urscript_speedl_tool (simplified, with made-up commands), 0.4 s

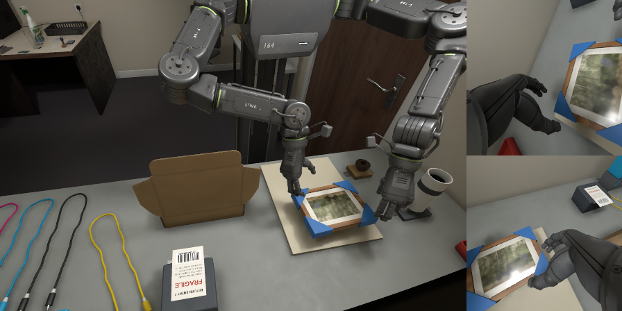R 209 501 427, 58 81 4, -55 43 -72, 61, tips 13 3 105, 20 75 105, 5 76 105, -8 34 55, -18 33 50. L 390 510 363, 13 98 15, 34 -19 92, 61, tips 13 -3 105, 20 -76 106, 5 -76 106, -8 -34 55, -18 -33 50. Base. Camera 650, 0 68 73, 100 0 0

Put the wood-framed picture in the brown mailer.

right: speedl(in_tool([0.093, -0.024, -0.001, 0.45, 0.39, 0.57]), a=5)
right: rq_move(63)
right: set_thumb([0.000, 0.000, 0.000])
right: set_index([0.000, 0.000, 0.000])
right: set_middle([0.000, 0.000, 0.000])
right: set_ring([0.000, 0.000, 0.000])
right: set_little([0.000, 0.000, 0.000])
left: speedl(in_tool([0.027, 0.023, -0.014, -0.06, 0.67, -0.85]), a=5)
left: rq_move(62)
left: set_thumb([0.000, 0.000, 0.000])
left: set_index([0.000, 0.000, 0.000])
left: set_middle([0.000, 0.000, 0.000])
left: set_ring([0.000, 0.000, 0.000])
left: set_little([0.000, 0.000, 0.000])
set_base([0.000, 0.000, 0.000])
